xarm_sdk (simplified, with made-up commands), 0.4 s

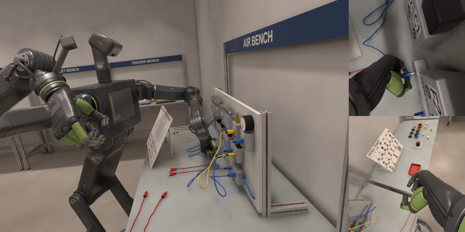R 407 -442 415, 45 54 -71, 45 -83 -34, 14, tips 17 26 106, 17 67 108, 7 43 75, -10 40 66, -21 39 60. L 510 165 68, 64 -18 -74, 45 -70 56, 2, tips 16 -34 107, 18 -56 109, 6 -45 65, -10 -42 58, -21 -41 53. Base. Camera 735 -768 554, -42 87 -25, 91 41 -11
right.set_servo_cartesian([407.2, -441.7, 414.6, -154.7, -37.8, 12.4])
right.set_gripper_position(125)
right.move_thumb(17.4, 26.2, 106.3)
right.move_index(17.4, 67.1, 108.0)
right.move_middle(6.5, 43.4, 74.5)
right.move_ring(-9.6, 40.3, 66.4)
right.move_little(-21.2, 39.0, 59.6)
left.set_servo_cartesian([509.8, 164.8, 67.9, 143.1, -21.4, 48.0])
left.set_gripper_position(16)
left.move_thumb(16.5, -33.7, 106.5)
left.move_index(18.3, -56.5, 109.1)
left.move_middle(6.5, -44.6, 65.2)
left.move_ring(-9.9, -42.1, 58.4)
left.move_little(-21.4, -40.8, 53.1)
base.move(0.0, 0.0, 0.0)

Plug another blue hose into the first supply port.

right.set_servo_cartesian([408.1, -441.3, 414.4, -154.7, -37.7, 12.4])
right.set_gripper_position(122)
right.move_thumb(17.4, 26.0, 106.3)
right.move_index(17.4, 67.2, 108.0)
right.move_middle(6.5, 43.4, 74.6)
right.move_ring(-9.7, 40.3, 66.5)
right.move_little(-20.9, 39.1, 60.0)
left.set_servo_cartesian([512.5, 169.5, 70.3, 143.1, -21.5, 48.2])
left.set_gripper_position(2)
left.move_thumb(18.7, -40.4, 103.8)
left.move_index(19.5, -48.9, 104.8)
left.move_middle(6.5, -44.6, 63.6)
left.move_ring(-10.0, -42.6, 56.8)
left.move_little(-21.3, -40.8, 52.2)
base.move(0.1, -0.1, 0.0)
